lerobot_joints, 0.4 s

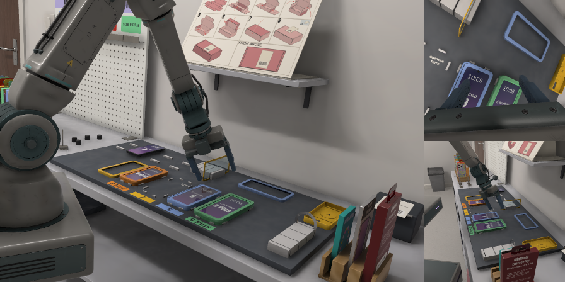R joints -9 25 9 123 -63 17 17, 550 101 853, 43 -8 -90, 75 -52 41, 90. Torso joints 454. Base. Camera 16 -801 1223, 48 84 -26, 88 -47 9
{"j1.pos": -9.3, "j2.pos": 25.5, "j3.pos": 8.7, "j4.pos": 123.1, "j5.pos": -62.7, "j6.pos": 17.0, "j7.pos": 17.2, "grip.pos": 82, "t1.pos": 453.9, "forward.pos": 0.0, "left.pos": 0.0, "turn_left.pos": 0.0}

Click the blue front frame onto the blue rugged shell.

{"j1.pos": 21.6, "j2.pos": 37.5, "j3.pos": 37.0, "j4.pos": 109.2, "j5.pos": -33.9, "j6.pos": 25.2, "j7.pos": -37.4, "grip.pos": 82, "t1.pos": 452.7, "forward.pos": 0.0, "left.pos": 0.0, "turn_left.pos": 0.0}
